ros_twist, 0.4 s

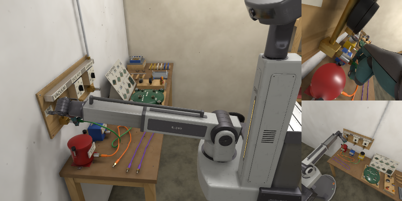R 784 -93 247, 4 -13 -99, 3 -99 13, 0, tips 14 39 103, 18 60 105, 7 32 70, -8 29 64, -17 31 57. Base. Camera 203 859 925, 16 -86 -48, -99 -15 -6

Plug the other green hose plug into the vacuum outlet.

twist: {linear: {x: -0.027, y: -0.009, z: -0.003}, angular: {x: 0.00, y: 0.00, z: 0.00}}
gripper: {position: 0.000}
thumb: {thumb_x: 0.000, thumb_y: 0.000, thumb_z: 0.000}
index: {index_x: 0.000, index_y: 0.000, index_z: 0.000}
middle: {middle_x: 0.000, middle_y: 0.000, middle_z: 0.000}
ring: {ring_x: 0.000, ring_y: 0.000, ring_z: 0.000}
little: {little_x: 0.000, little_y: 0.000, little_z: 0.000}
cmd_vel: {linear: {x: 0.002, y: 0.000}, angular: {z: 0.001}}
